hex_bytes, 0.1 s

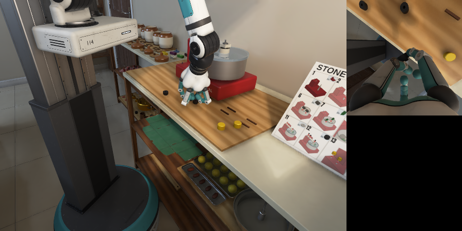R 69 386 762, -9 90 42, 16 43 -89, 32, tips 0 18 123, 19 -5 151, 16 22 108, -16 22 108, -19 -4 151. Base. Camera 1347, 0 53 85, 100 0 0

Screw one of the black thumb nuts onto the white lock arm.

8A07898C183783085ACD7800800800800800800800800800800800800800800800800800800
